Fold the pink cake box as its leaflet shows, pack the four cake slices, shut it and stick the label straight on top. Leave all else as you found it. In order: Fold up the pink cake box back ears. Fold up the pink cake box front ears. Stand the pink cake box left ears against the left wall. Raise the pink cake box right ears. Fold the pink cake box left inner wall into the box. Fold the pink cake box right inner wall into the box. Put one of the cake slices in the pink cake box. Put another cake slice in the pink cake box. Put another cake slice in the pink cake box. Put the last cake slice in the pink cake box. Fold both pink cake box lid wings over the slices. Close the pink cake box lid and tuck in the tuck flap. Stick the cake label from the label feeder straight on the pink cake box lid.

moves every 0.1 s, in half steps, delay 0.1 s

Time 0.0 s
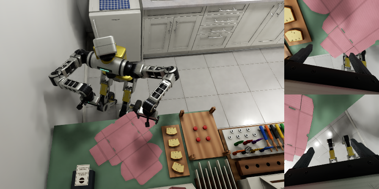C560 R419779388500600500405500530110e361748424 L509782367500600500405500530110e546737428

hold
R500496500 L500496500
R500490500e500490500 L500490500e500490500
R500478500e500478500 L500478500e500478500
R500468500e500468500 L500468500e500468500
R500460500e500462500 L500460500e500462500
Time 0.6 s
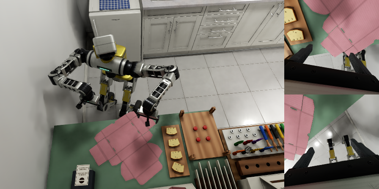C560 R419774388500600500405500530110e362743424 L509778367500600500405500530110e546732428

R500452500e502456501 L500452500e497456500
R500454500e502456501 L500454500e497456500
R500460500e500460500 L500460500e500460500
R500460500e500460500 L500460500e500460500
R500462500e500462500 L500462500e500462500
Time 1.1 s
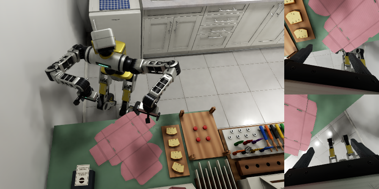C560 R419763388500600500405500530110e362734424 L509767367500600500405500530110e546723428

R500464500e500464500 L500464500e500464500
R500466500e500464500 L500466500e500464500
R500462500e500462500 L500462500e500462500
R500460500e500462500 L500460500e500462500
R500464500e500464500 L500464500e501464498
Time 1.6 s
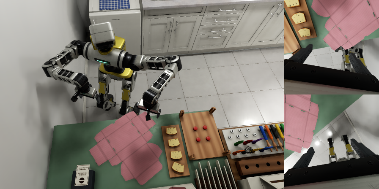C560 R419751388500600500405500530110e362721424 L509755367500600500405500530110e546710428

R500462500e500462500 L500464500e500462500
R500462500e500462500 L500462500e500462500
R500462500e500462500 L500460500e500462500
R500462500e500462500 L500462500e500462500
R500462500e500462500 L500464500e500462500
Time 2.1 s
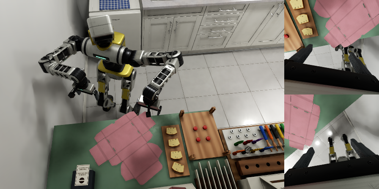C560 R419740388500600500405500530110e362711424 L509744367500600500405500530110e546699428

R500464500e498464499 L500464500e500462500
R500462500e500462500 L500462500e500460500
R500462500e500460500 L500462500e500462500
R500462500e500462500 L500462500e500462500
R500466500e498464499 L500466500e501464498
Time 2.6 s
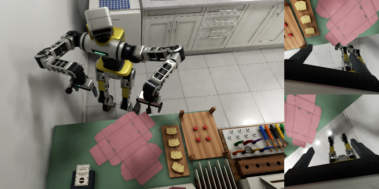C560 R419731388500600500405500530110e362702424 L509735367500600500405500530110e546691428

R500476500e496468499 L500474500e503468500
R498488499e496482499 L500486500e503480500
R500496500
hold
hold
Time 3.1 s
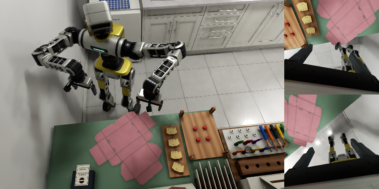C560 R419727388500600500405500530110e361696424 L509730367500600500405500530110e546684428

hold
R500498500
B500500501
B500500506
B500500513
B500500521
L502500501 B500500528
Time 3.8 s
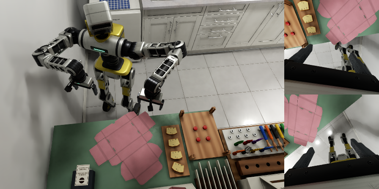C560 R421726388500600500404500528110e363696423 L511730368500600500404500528110e548684430

B500500535
B500500542
R503500500 B500500549
L502500501 B500500555
B500500560
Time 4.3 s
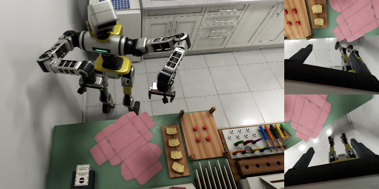C560 R436726386500600500401500514110e373696412 L528730380500600500401500514110e555684446

B500500565
B500500569
L502500501 B500500573
B500500576
B500500579
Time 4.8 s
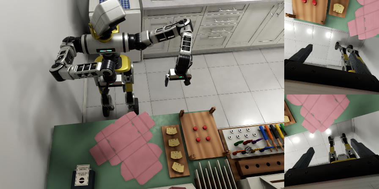C560 R465726389500600500401500485110e400696395 L555730410500600500401500485110e562685485

B500500580
B500500581
B500500581
B500500581
B500500580
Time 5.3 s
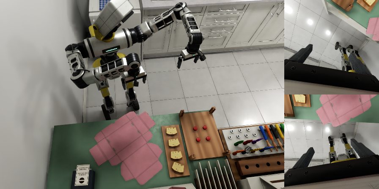C560 R491726400500600500409500458110e424696389 L572730445500600500409500458110e558685516

B500500578
B500500575
B500500571
B500500567
B500500563
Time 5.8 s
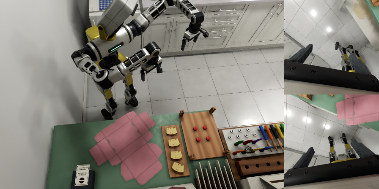C560 R516726421500600500427500432110e459696389 L578730490500600500427500431110e541685555

B500500558
B500500552
B500500545
L500498497 B500500539
B500500532
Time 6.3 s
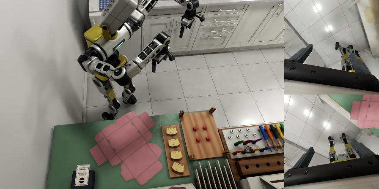C560 R527726438500600500442500418110e477696395 L575730518500600500443500418110e526684573

L501500498 B500500525
B500500518
R500500497 L500500497 B500500510
L500500497 B502500503
B512500500
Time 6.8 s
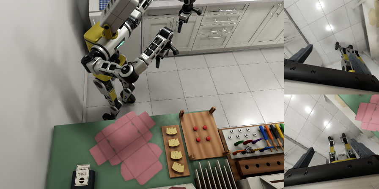C560 R531726445500600500449500414110e482696397 L572730528500600500449500414110e521684578

B526500500
R505502497 B540500500
B550500500
B555500500
B556500500
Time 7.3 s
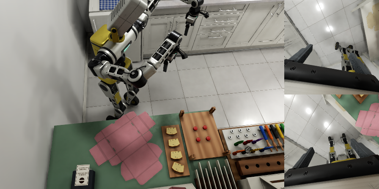C560 R544726436500600500449500414110e496696389 L586730519500600500449500414110e535684570

B552500500
B544500500
B532500500
B518500500
B505500498
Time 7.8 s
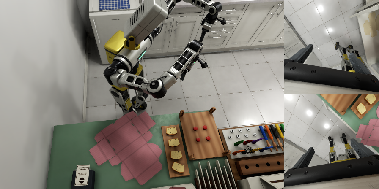C560 R568726422500600500448500414110e520696374 L610730505500600500449500414110e559684555

B499500492
B498500483
B499500474
L502500497 B501500465
B501500457
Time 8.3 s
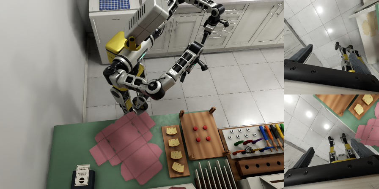C560 R565726417500600500443500418110e512696372 L612730497500600500443500418110e566684549

R498500499 L500500497 B501500449
R498500499 B500500442
B500500437
B500500432
L501500498 B500500427
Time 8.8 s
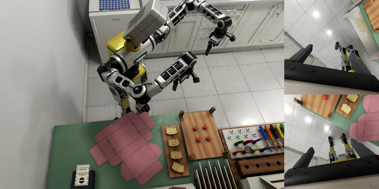C560 R553726398500600500427500432110e490696366 L616730466500600500427500432110e583684526

R498500499 B500500423
B500500422
B500500421
B500500421
B500500422
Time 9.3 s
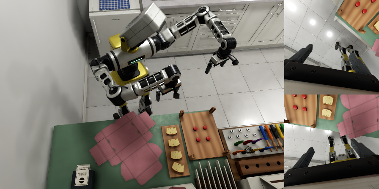C560 R529726379500600500410500457110e460696366 L610730424500600500410500457110e596684491

B500500424
B500500427
B500500432
B500500438
B500500444
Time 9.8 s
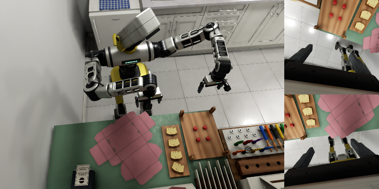C560 R503726367500600500401500484110e434696374 L593730389500600500401500483110e599684457

L500500503 B500500450
R502500501 B500500458
B500500467
R503500500 B500500476
L502500501 B500500484
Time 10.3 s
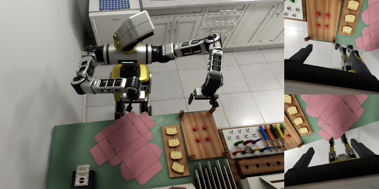C560 R487726364500600500400500500110e421696382 L579730371500600500400500500110e596684439

L503500502
R502500501
hold
hold
hold
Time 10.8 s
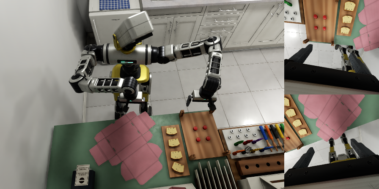C560 R486726364500600500400500502110e420696382 L578730369500600500400500502110e596684438

hold
R502502501501500498500
R505510507506502492500
R512520514515504484500e484518495
R519528521524506476500e474526494
R525532530533510468500e465538493
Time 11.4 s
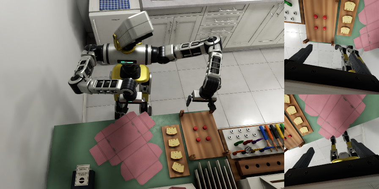C560 R487729366506600506400506503110e418698382 L578730369500600500400500502110e596684438

R529530538542516460500e458550492
R533524542552524454500e450558496
R535512543561530452500e446564501
R533498539570536451500e441568507
R527484527577544451500e435574515
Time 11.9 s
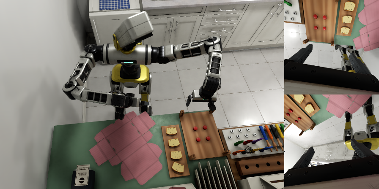C560 R496735377551574545415537537110e402716381 L578730369500600500400500502110e596684438

R518474506584552455500e433580523
R505472484591556460500e434578532
R492478458596558466500e435572540
R479494437598560473500e436570549
R466516424596560479500e439564554
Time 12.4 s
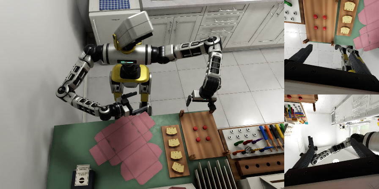C560 R498729373592506539461502592110e384736390 L578730369500600500400500502110e596684438

R455538421595556483500e445554556
R448560423590552490500e451542555
R444576432583546495500e458534553
R444582448577540497500e463526550
R449582465564534500500e470520545
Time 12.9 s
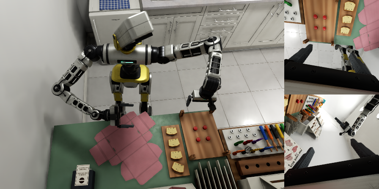C560 R485744353598487483503428569110e371747405 L578730369500600500400500502110e596684438

R456574478552528503500e476514537
R467558487540520501500e482508526
R479538494524512501500
R490518497512506502500
hold
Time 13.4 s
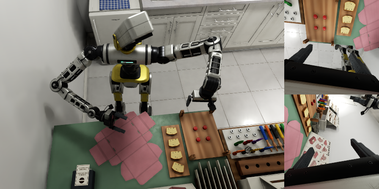C560 R475760348592500460515407535110e366749411 L578730369500600500400500502110e596684438

hold
hold
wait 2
R499502492503502500500
R494504469508510499500
R486510440516520500500
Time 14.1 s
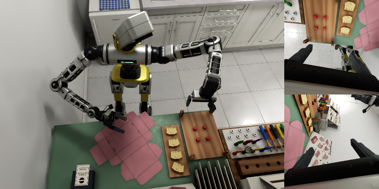C560 R475760348591500459515407533110e367749411 L578730369500600500400500502110e596684438

R477516413526528500500
R469520391535538497500
R457524377545546492500
R445532370553552488500
R435536372561558484500
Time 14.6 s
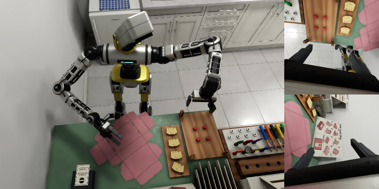C560 R467766319573516433516402494110e375749402 L578730369500600500400500502110e596684438

R433544385566562481500e550502460
R434550407570564476500
R441556433575564473500
R454556461576562471500
R470554489575558470500
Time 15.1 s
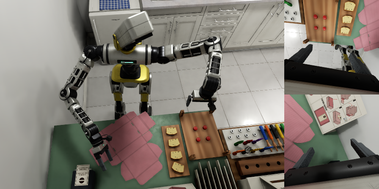C560 R450779293536555425476428435110e390748391 L578730369500600500400500502110e596684438

R487550513574554472500
R505540529570546474500
R516530541564538477500
R521522545556530481500
R522514543545524485500
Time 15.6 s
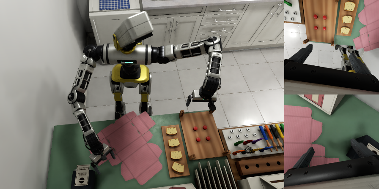C560 R450790299528588461432489427110e404744385 L578730369500600500400500502110e596684438

R520506536536516487500
R514502524525510491500
R507500513512504497500
hold
R500500500500500500500
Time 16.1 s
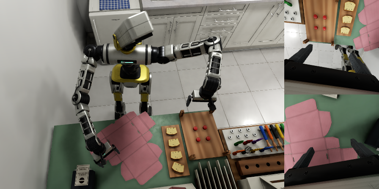C560 R453792306531593480424511436110e408743383 L578730369500600500400500502110e596684438

hold
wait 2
L502506501497496500500
L505516504495490503500
L506526505489486507500
L501538506485482509500e526546531
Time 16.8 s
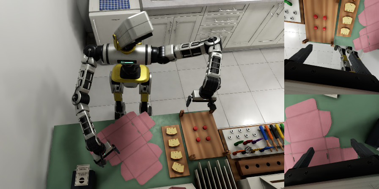C560 R453792306531593480424511436110e408743383 L579732370498600497400498497110e599689441

L489546501482478513500e526556531
L471550495481478518500e526570526
L450548489478482521500e523582516
L431540484479486524500e518584504
L418530481479492527500e511578493
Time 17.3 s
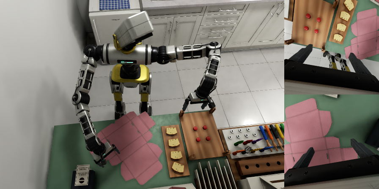C560 R454792306531593480424511436110e408743383 L573744369487597479403483481110e605704447

R500500500 L417520483481496523500e506570489
L423506487484498520500e501556486
L441502491488500516500e500540484
L464498494493502509500e500524490
Le499508494
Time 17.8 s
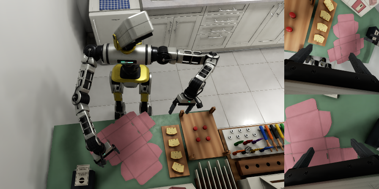C560 R453792306531593480424511436110e408743383 L551749364469587462410460482110e606722443

L497500500
hold
hold
L501502498
L501510498503496500500
L501524496506492499500
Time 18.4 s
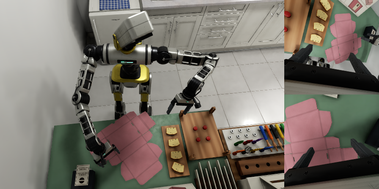C560 R454792306531593480424511436110e408743383 L550749364468587462410459482110e606723442

L499538492509488502500e495528483
L496554489512484502500e492538478
L490568487516482500500e486548466
L478576485518482496500e480552454
L466580485518480494500e474560449
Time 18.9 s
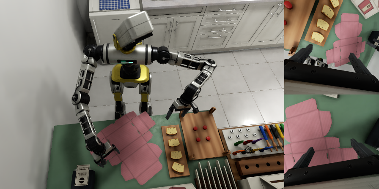C560 R454792306531593480424511436110e408743383 L549763362473591468414462465110e603735434

L456582485515480491500e463560440
L446578485513482487500e457556435
L437568486510486485500e448550431
L432558487505488481500e444540430
L430546488499488479500e442528431
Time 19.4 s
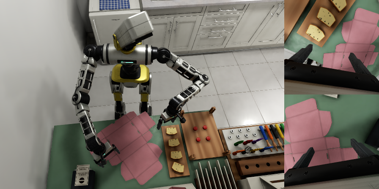C560 R454792306531593480424511436110e408743383 L536783358486596476418475449110e593748420

L433534488492490478500e440522437
L440524488489494481500e445514446
L449514490488496483500e452506454
L458506492487496487500e460502463
L468502495489498491500e469502475
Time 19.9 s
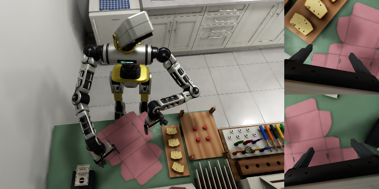C560 R454792306531593480424511436110e408743383 L518792354508595469419488443110e576753401

L480502497492500494500e481500485
L491500498497500498500
hold
hold
R497532498500500500460 L503532502500500500460
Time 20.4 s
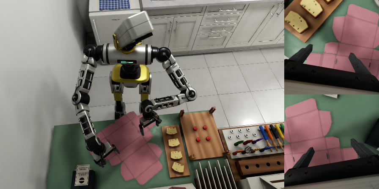C560 R454792306531593480424511436110e408743383 L514792353512593465419489442110e573753399

R494562495500500500460 L508564503500500500460
R492574494500500500460 L510574503500500500460
R493568492500500500460 L508568503500500500460
R494554495 L505554504500500500460
R495536496 L503536502
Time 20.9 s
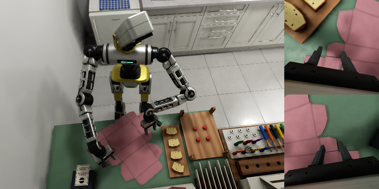C560 R452807305531593480424512436030e414747384 L516806354512593465419489442041e574758403

R497522498 L502522501
R498516499 L502518501
R501516498 L500516500
R500514500 L500514500
R500508500 L500508500
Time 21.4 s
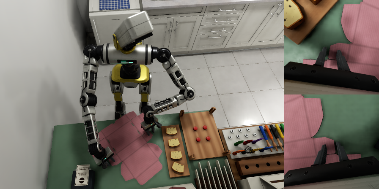C560 R451814304531593480424512436030e419747384 L516814354512593465419489442030e574761405

hold
R500506500500502500500 L500506500500502500500
hold
hold
R502506504 L497506498
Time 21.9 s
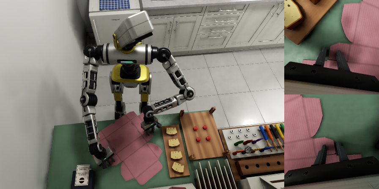C560 R451814304531593479424511436030e418748384 L516814354512593464419489443030e574761405

R505506507 L492504497
R508504509 L489504494
R510504510 L486504492
R511504509 L485504490
R509504507 L487504490e493498492
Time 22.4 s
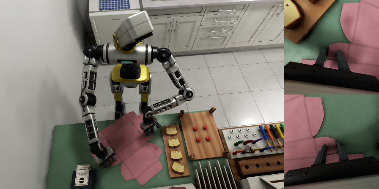C560 R453814306531593479424510436030e416750385 L515814353513593465419490443031e572761404

R506504505 L491504493e498496493
hold
hold
hold
R493504509501508498500 L492502481496510505500
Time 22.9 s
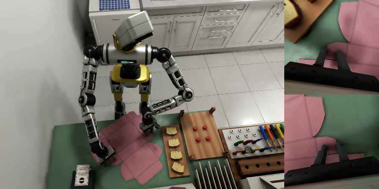C560 R453814306530593478424510436030e415750385 L514814353514593466419491443031e572760403

R479502514501516498500 L492502468496518505500
R474502517502518497500 L491502460498520503500
R477502520502520497500 L491502460498520503500
R477502520503520500500 L490500461496522505500
R478502521501520498500 L490500461496522505500
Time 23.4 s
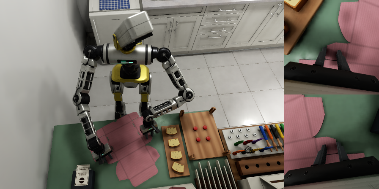C560 R445814310526593473414510451031e402755390 L513814346507593464410491457031e572758401

R481502521502520497500 L487500462496522505500
R480502522502520497500 L485500465498522503500
R480502522501518498500e464504520 L483502464498522503500
R480502525501518498500 L482500465496522505500
R480502525502520497500 L481500467496524505500
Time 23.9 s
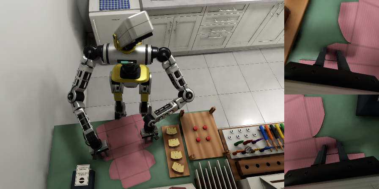C560 R438814315520593469406510468030e392757396 L512814337500593464404490475031e570756399

R484500523502518497500 L478500470498522503500
R495498516501512498500 L483498479
R505492507 L486492492498506503500
R510484503 L487482497
R513476503 L486476499
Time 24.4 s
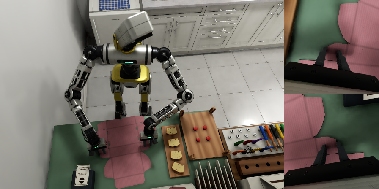C560 R434813318517593467403510477031e388758398 L510813333497593463402490484031e569755397

R516474502 L483472499
R520472503 L480470497
R523472503 L475472496
R523478503 L474476497
R519490502 L480488499
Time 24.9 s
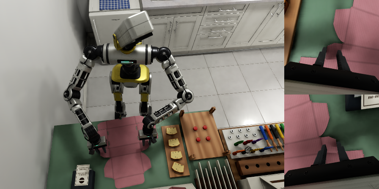C560 R437805319517593467403510477031e388756397 L508805332497593463402490485031e568753395

hold
hold
hold
R500498500
hold
R486506499 L504506501
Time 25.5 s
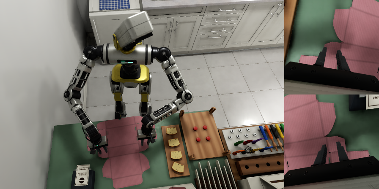C560 R439805319518593468403511477030e388756397 L506805332495593463402489485030e567753395

R460518496 L516516502e513496506
R451528497500502500500 L522526505500502500500
R466534498 L520534503
R487530500 L512532502
R503518500 L500520500
